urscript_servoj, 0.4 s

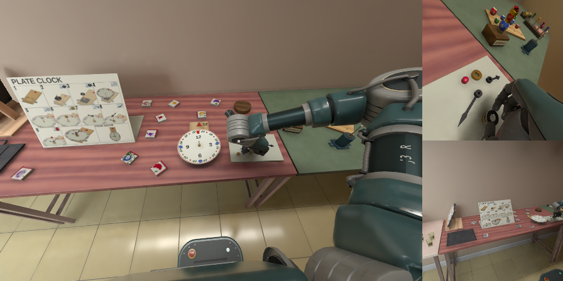R joints 103 42 -125 120 -112 96 -25, 452 -210 33, 0 1 -100, 25 -97 -1, 10, tips 17 29 107, 18 64 108, 6 43 68, -10 40 61, -21 40 55. Torso joints 628. Base. Head -5 52. Camera 129 -10 542, 62 -5 -79, -8 -100 0
servoj([1.8036, 0.7367, -2.1798, 2.0925, -1.9464, 1.6693, -0.4442])
rq_move(229)
set_thumb([0.017, 0.029, 0.107])
set_index([0.018, 0.064, 0.108])
set_middle([0.006, 0.043, 0.068])
set_ring([-0.010, 0.040, 0.061])
set_little([-0.021, 0.040, 0.055])
set_torso([0.628])
set_base([0.000, 0.000, 0.0000])
set_head([-0.0819, 0.9017])

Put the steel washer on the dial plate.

servoj([1.8144, 0.7419, -2.1744, 2.0966, -1.9363, 1.6770, -0.4511])
rq_move(255)
set_thumb([0.017, 0.031, 0.105])
set_index([0.018, 0.059, 0.106])
set_middle([0.006, 0.043, 0.065])
set_ring([-0.010, 0.041, 0.059])
set_little([-0.021, 0.041, 0.053])
set_base([0.000, 0.000, -0.0002])
